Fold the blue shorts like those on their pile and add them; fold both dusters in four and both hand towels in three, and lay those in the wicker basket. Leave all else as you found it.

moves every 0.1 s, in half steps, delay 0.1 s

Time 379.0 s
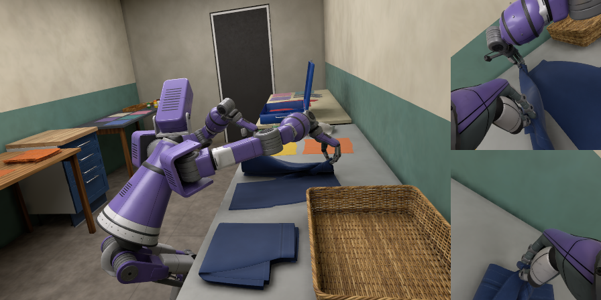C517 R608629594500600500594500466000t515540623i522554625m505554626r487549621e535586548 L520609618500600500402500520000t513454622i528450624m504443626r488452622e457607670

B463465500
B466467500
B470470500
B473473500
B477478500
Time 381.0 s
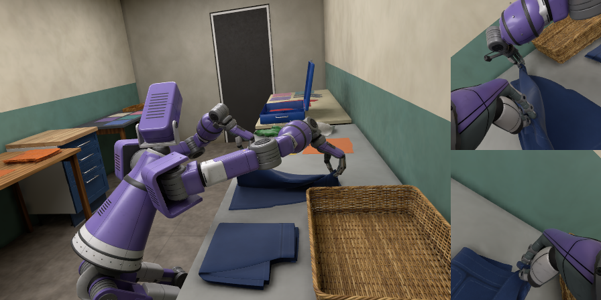C517 R601629559500600500594500466000t515540623i522554625m505554626r487548621e527586510 L513609584500600500402500520000t513454622i528450624m504443626r488452622e449607633

R502490505 L498496504503500499500
R504482511507498499500 L498494505507500499500
R506474516512496497500 L497490507510500498500
R510466522515496496500 L495488511512500499500
R512460527518496495500 L494486513512500497500e491470511
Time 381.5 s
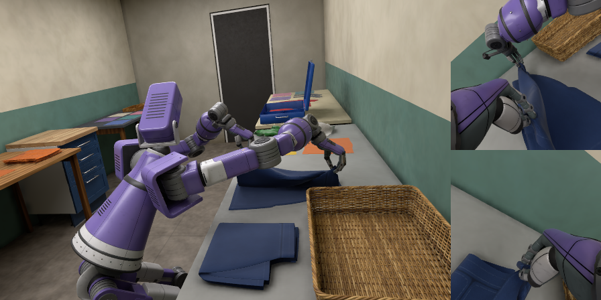C517 R602625562501600506595501468000t515540623i522554625m505554626r487548621e527585510 L512608585501600505402500520000t513454622i528450624m504443626r488452622e449605633

R512458532520496494500 L495484515515500496500e491464511
R513462530522496495500t502517493 L495484515515500496500e488464512
R512468532522496495500 L494488513514500498500e489468510
R511472534520496494500 L494488513515500496500e490470508
R510480535520496494500 L494490513517500497500e490470507
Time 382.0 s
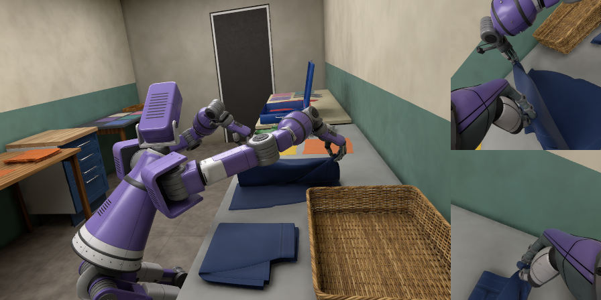C517 R605615571505597525596502472000t515540623i522554625m505554625r487548621e526583512 L511604589504598518402500520000t513454622i528450624m504443626r488452622e447597636

R511486534522496495500 L494490513517500497500e491470505
R511492534522498495500 L494492513517500497500e491476505
R510494535521498492500 L495492511520500496500
R509494537521498492500 L495492511520500496500
R509494537521498492500 L496494509520500496500e493472501
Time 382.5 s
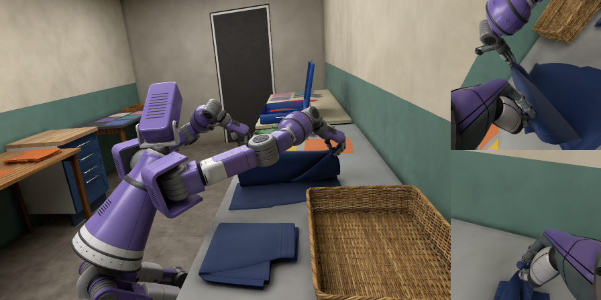C517 R608612581509590543597502475000t515539623i522554625m505554625r487548621e526584514 L510602593507593535402500520000t513454622i528450624m504443626r488452622e444590637

R511496538520498494500 L496494509519500498500e488462503
R511498538520496494500 L495494511519500498500
R510498540523496493500 L495496511518500495500
R511498538523498493500r500499500 L496496509518500495500
R510498540520498494500 L496496509520500496500
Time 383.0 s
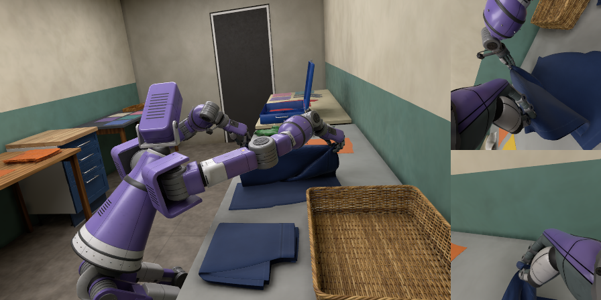C517 R610611592512579560598501478000t515539623i522554625m505554625r487548621e526587517 L509600597511586550402501520000t513454622i528450624m504443626r488452622e443584637

R508500539519498493500m500494497 L496496509519500498500
R508500535519500493500 L495498506516500499500e496482498
R509502528515500496500 L496500505512500497500e492476498
R508500517510500498500 L497500503508500497500
R504502511505500498500 L497500503504500500500e493486501
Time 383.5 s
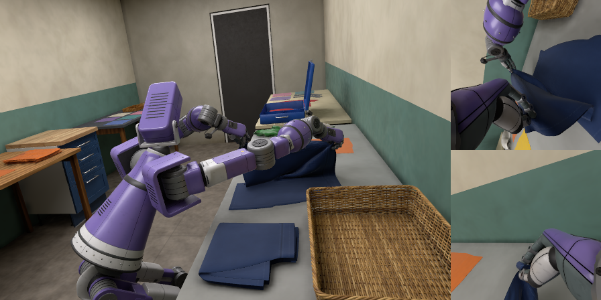C517 R612610602514568572598501480000t515539623i522553625m504553625r487548621e524590523 L508599599513578562402501520000t513453622i528449625m504443627r488452622e442580637

Le496488498
hold
L498500499
R503502499
hold
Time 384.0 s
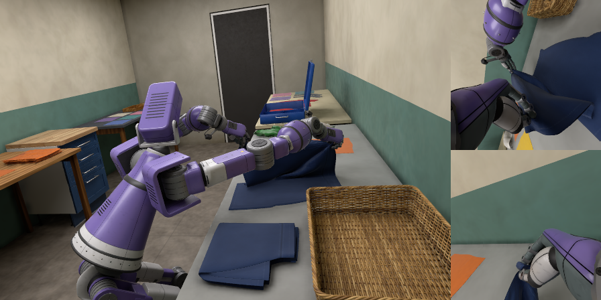C517 R612610603514567573598500480000t515539624i522553625m504553625r487548621e524590524 L508599599513577563402500520000t513453622i528449625m504443627r488452622e441578637

hold
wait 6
R501502494 L498502495
R500504491 L498504490502500501500
R499506482499500497500 L497508483
R497508477497500497500 L496510474501498498500
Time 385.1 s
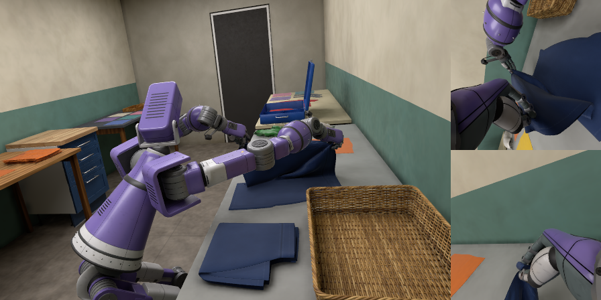C517 R612611602515567573598500480000t515539624i522553625m504553625r487548621e525591521 L508600598513576564402500520000t513453622i528449625m504443627r488452622e442578636

R496512470496498498500 L494516464503498499500e516486483
R494516464496498498500 L492520459503498499500e516470474
R494518460496498498500 L494522455503498499500e519472473
R493518462496498498500 L494522455503498499500e524476467
R492518464496498498500 L493524457503498499500e522474466
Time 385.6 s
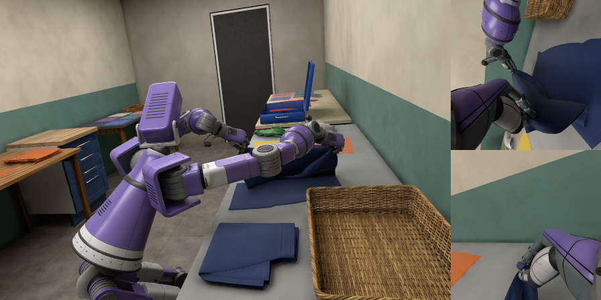C517 R611614595515568572598498482000t515539623i522553625m504553625r487548621e528593510 L507604590514574565402502519000t513453622i528449625m504443627r488452622e446574632

R492520465497498497500 L493524457503498499500e524482467
R493520466497498497500 L495526458503500499500e528496467
R495522467495496498500 L495528458503500497500e526488462
R494522469 L494528460503498497500e524480458
R494522471496498498500 L493528462503498499500e523484460
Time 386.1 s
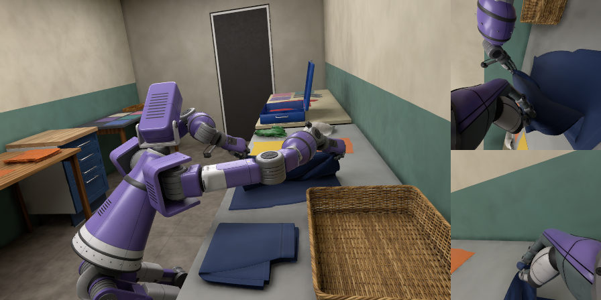C517 R609619586515570570599495485000t515539623i522553625m504553625r487548621e529595497 L506611579514571568402503517000t513453622i528449625m504443627r488452622e453568621

R495522473495498498500 L494530464503498499500
R496522474 L496530465
R496524476496498500500 L495532467
R496526474494498499500 L495532467501500498500e529528469
R496526476494498499500 L495534467503500499500e529530469
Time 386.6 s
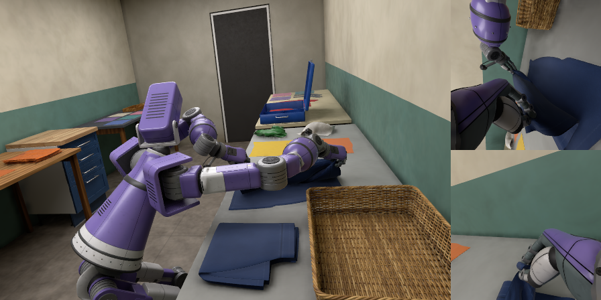C517 R608624580514571568599493487000t515539623i522553625m504553625r487548621e529597491 L505618571514570570401504516000t513453622i528449624m504443627r488452622e459569613

R496526476494500499500 L497536468
R495524478496500500500 L496536470503498499500
R495526478496498500500 L495534472
R496528480494498499500 L494538469
R498528481 L496538470501500498500
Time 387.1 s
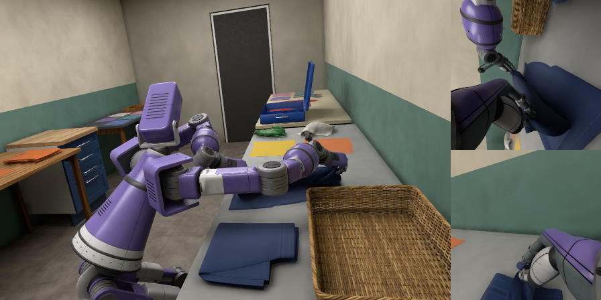C517 R606631574514574565599492488000t515539623i522553625m504553625r487548621e529599486 L504627563514568571401505515000t513453622i528449624m504443627r488452622e466576605

R497528483496500500500 L497540472
R497528483496498500500e500506491 L496540474e518536471
R497528488496498500500 L496540476503498499500e518548475
R499526488496498500500 L497538479
R499524488496500500500 L496536480
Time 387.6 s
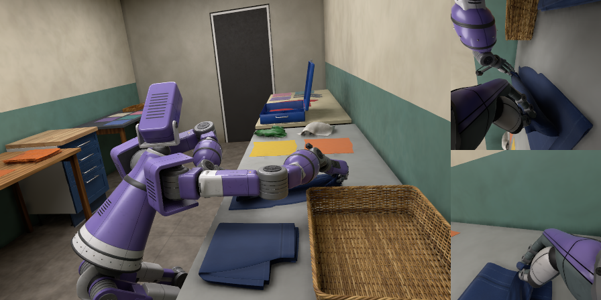C517 R606639570513577562599491490000t515539623i522553625m504553625r487548621e528601482 L503637555515567572401506514000t513453622i528449624m504443627r488452622e471585596

R498520490 L497530483
R498514495498500499500 L499520488
R501508498 L499512493
L499504497500500500500
hold
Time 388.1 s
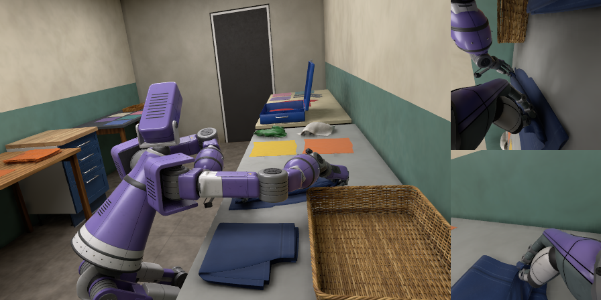C517 R605643568513579560599491490000t515539623i522553625m504553625r487548621e528603481 L503644552515567573401506514000t513453622i528449624m504443627r488452622e473590592

R500500500
hold
Lt505475486
Rt502513496i498493497m500497498r500503500 Lt504483491i492510495m501510495r499497500
Rt501504499i499499499m500501499r500507500 Lt503498499i493502499m500504498r499493500
Rt500498501i499504500m500504500r500508500 Lt502510502i494495500m500500498r500490501
Rt501497501i500504500m500504500r500508500 Lt504512503i497495500r500492500
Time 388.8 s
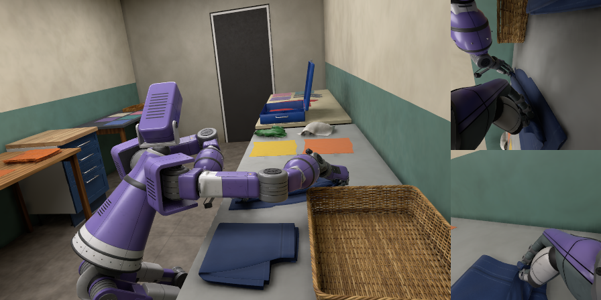C517 R605643568513579560599491490001t514539624i521555625m504555625r487552621e528603481 L503644552515567573401506514000t511454622i523446625m503442627r487448622e473590592

Rt501497501m500503500 Lt505512503i498496500
Rt501496500i500503500m500503500r500504500 Lt502507501i499496500m500498500r500497499
Rt500494500i500504500m500503500r500504500 Lt500504500i500496500m500496500r500496500
Rt500496500i500503500 Lm500496501
Rt500499500
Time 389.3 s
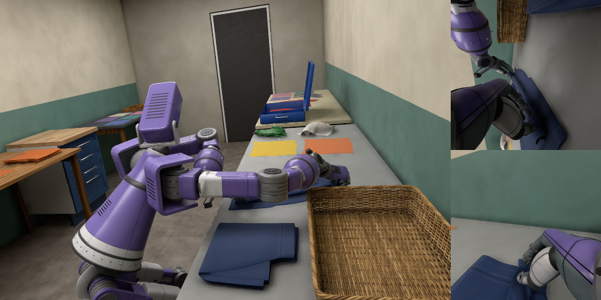C517 R605643568513579560599491490013t515532625i521560625m504560625r487560621e528603481 L503644552514567573401506514012t516467624i521440625m504440625r487439621e473590592

Rt500499500i500502500m500503500r500503500 Lt499502500i500497500m500497500r500497500
Rt500498500i500504500m500504500r500504500 Lt499503500i500496500m500496500r500496500
Rt500497500i500503500 Lr500497500
Lt500502500
Rt500498500i500502500m500502500r500502500 Lt500503500i500498500m500498500r500498500
Rt500496500i500504500m500504500r500504500 Lt500504500i500497500m500497500r500496500
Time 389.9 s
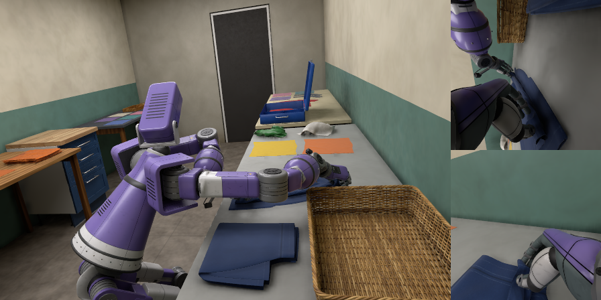C517 R605643568513579560599491490021t515529625i521565625m504565625r487565621e528603481 L503644552514567573401506514021t515471624i521435625m504435625r487435622e473590592

hold
Rm500502500
Rt500498500i500502500m500502500r500502500 Lt500502500i500498500m500498500r500498500
Rt500496500i500504500m500504500r500504500 Lt500504500i500496500m500496500r500497500
Ri500503500m500503500 Lr500497500
Rm500502500
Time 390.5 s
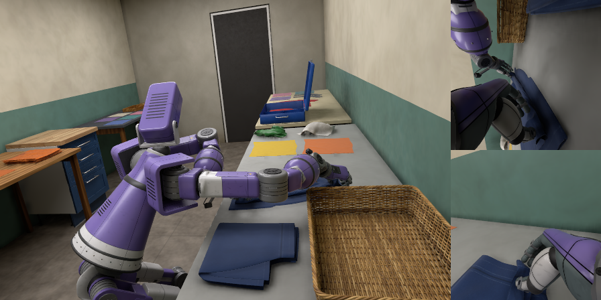C517 R605643568513579560599491490030t515524625i521570625m504570625r487570621e528603481 L503644552514567573401506514030t515476624i521431625m504431625r487430622e473590592

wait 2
Rt500499500i500501500m500501500 Lt501501500i500499500m500499500r500499500
R500496500497500501500 L501496498
R499492497t500498500i500502500m500502500r500502500 L500492496497500501500t500503500i500498500m500498500r500498500
R498482495496498500500t500497500i500503500m500503500r500503500 L499482493493500501500t500503500i500497500m500497500r500497500
R497476492495498502500m500502500 L498474490491500500500
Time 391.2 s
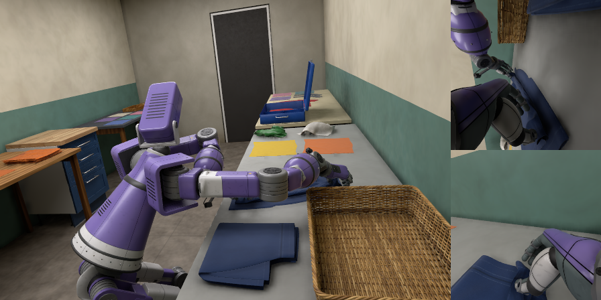C517 R605642568513579560599491490036t515521624i521573625m504573625r487573621e528602481 L503643551514567572401506514037t515479624i521427625m504427625r487427622e473590592

R496468494492500503500t500494500i500506500m500506500r500506500 L498466490488500501500t500506500i500494500m500494500r500494500
R498462495488500503500t500498500i500502500m500502500r500502500 L498460490483500503500t500503500i500498500m500498500r500498500
R498462499482500505500t500495500i500505500m500505500r500505500 L501458498476500504500t500505500i500495500m500495500r500495500e489484534
R498462504480500506500t500498500i500501500m500501500r500501500 L503460503471500506500t500502500i500498500m500498500r500498500e483472547
R498462508478498505500t500495500i500504500m500504500r500504500 L505460509468500507500t500504500i500496500m500496500r500496500e478468554
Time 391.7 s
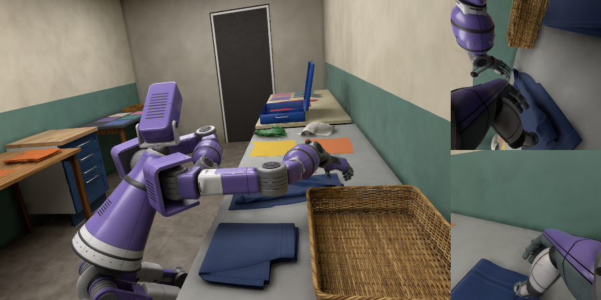C517 R604633566510586550599493492048t515515625i521579625m504579625r487579621e529596484 L503634549512579560401506513049t515485624i521421625m504421626r487420622e470585599

R499466506476500504500t500498500i500501500m500501500r500501500 L504462511468500507500t500502500i500498500m500498500r500498500e474468556
R499466506476500504500t500496500i500504500m500504500r500504500 L504464515468500507500t500503500i500497500m500497500r500497500
R499472506478500505500t500498500i500502500m500502500r500502500 L506468516469500506500
R498478508480500504500t500497500i500503500m500503500r500503500 L505476518472500505500t500503500i500498500m500498500r500498500
R501482507486500502500 L506482516478500505500i500498500r500498500
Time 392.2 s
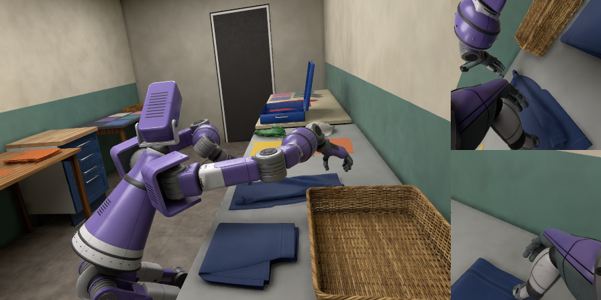C517 R604626567506594533600496493056t514511625i521582625m504583625r487583621e529589493 L503626551508592537401503512056t515489624i521417625m504417625r487417622e465582611

R500488504490500502500 L503488512485500504500
R501494503493500501500 L503494508492500503500
Le486466511
R499498502e501500503 L502498501498500499500e489464504
hold
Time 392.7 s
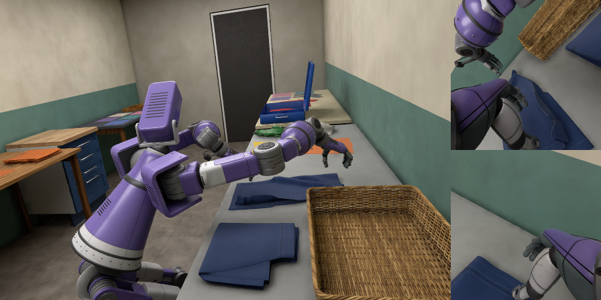C517 R604623567505597525600496493059t514510625i521584625m504584625r487584621e529587499 L504623553505596526401502512060t515490624i521416625m503416625r487415622e461584618

hold
hold
hold
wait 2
R498500504500498500500 L503502508
R495500506500496500500 L506502516500498500500
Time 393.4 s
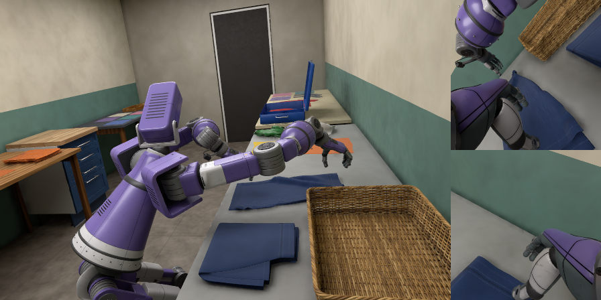C517 R604623567505597525600496494059t514510625i521584625m504584625r487584621e529587499 L504623553505597525401502512060t515490624i521416625m503416625r487415622e460580618

R486502516497490501500 L513500528497496501500
R481502522497486501500 L520500542494494499500i500501500
R474502532497482501500 L530502560491490500500
R469502539498480499500 L534502570491488500500r500501500
R467502542496478498500 L538502577491488500500t500499500
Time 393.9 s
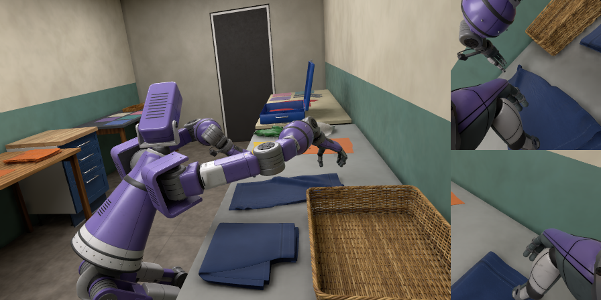C517 R599623573502597523600497505059t514510625i521584625m504584625r487584621e529587499 L509623564503598521400502506059t515491624i521416625m503416625r487415622e456583625

R467500542496476500500 L539500579492490498500
R465500543496476500500 L540502580489488499500e465516537
R465502543496476500500t501501500i500499500m500499500r500499500 L539502579489488499500e468514532
R466502541496476500500 L539502579491488500500e473512525
R465502543497476501500 L540502580492488498500e474512523
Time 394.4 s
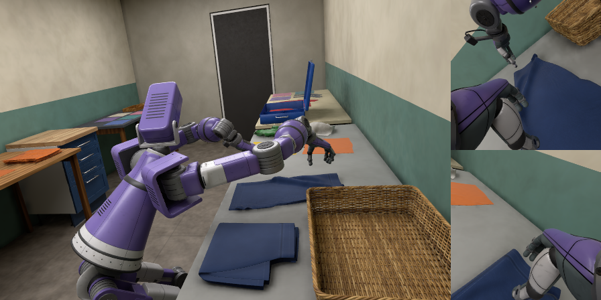C517 R590624584498598519596497527058t515510625i521584625m504584625r487584621e528587503 L519624585502599512400502495059t515490624i521416625m503416625r487416622e447588635

R465502543497476501500 L539502579492488498500
R467502544496476500500 L538502581489488499500t500499500i500501500m501501500r500501500
R467502544496476500500 L539502579489488499500
R466502541497476501500 L539502579492488498500
R466502541497476501500 L539502577492488498500
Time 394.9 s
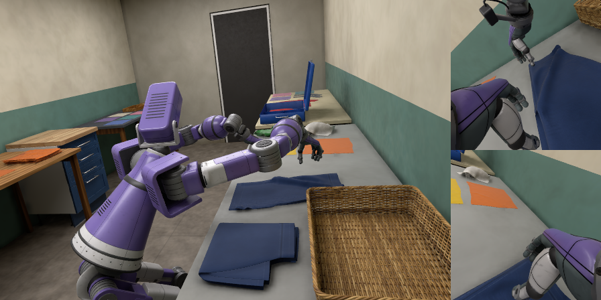C517 R580624595494599515588498547058t515510625i521583625m504583625r487584621e528587509 L529624606501600504401501484057t515489624i521417625m504417625r487417622e442592639

R466502541496476498500 L539502579489488499500
R464502545496476498500 L539504579489488499500e503502497
R466502541496476500500r500499500 L537502578492488498500t500499500i500501500r500501500
R466502541497476501500t500505500i500497500m500498500 L539502579492488498500
R468502540497478501500t500501500i500499500m500499500 L537502574492490498500
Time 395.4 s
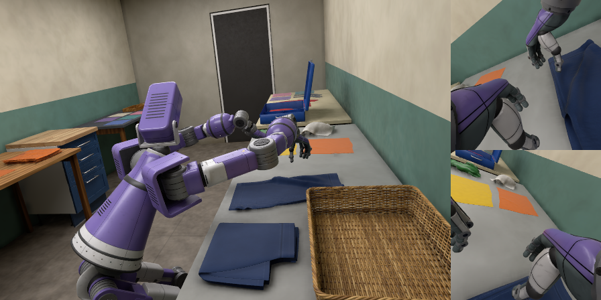C517 R571625606492599510576500566057t515511625i521583625m504583625r487583621e526588516 L539625626501600495404500473057t515489624i521418625m504417625r487417622e443594638

R473502536497480501500 L531502562494490499500
R476502529498484499500 L525502551494492499500
R485502518498490499500 L517500534496494498500
R491500511498494499500 L511500520
R496500505 L505500509500498500500
